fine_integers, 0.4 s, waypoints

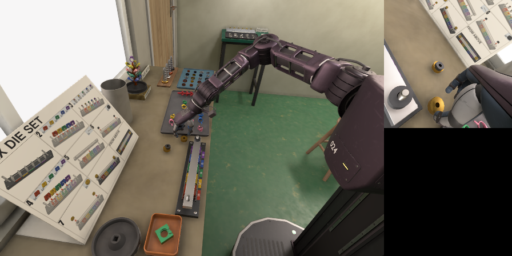R 536 -241 35, 0 0 -100, 93 37 0, 22, tips 12 15 104, 13 64 105, 6 36 62, -8 34 56, -18 33 50. Camera 444 370 568, 7 -77 -63, -99 -12 3
53552,-24092,3485,-17567,-26038,15,2244,1203,1517,10407,1261,6401,10525,551,3640,6214,-846,3355,5586,-1770,3334,4962

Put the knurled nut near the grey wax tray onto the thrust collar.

53140,-24127,1467,-17585,-26055,43,1736,1303,2017,10407,1261,5902,10525,551,3655,6172,-849,3355,5584,-1740,3308,4824
